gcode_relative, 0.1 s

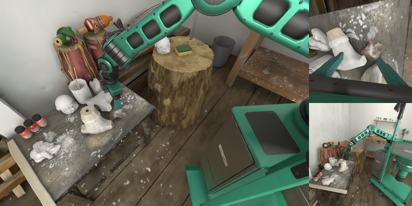R 573 683 103, 12 21 -97, -85 -48 -21, 109. Camera 55 494 733, 61 -4 -79, -7 -100 0

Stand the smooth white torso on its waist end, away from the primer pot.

G91 G1 X3.5 Y5.3 Z3.8 A-1.8 B-2.1 C3.1 S111.7
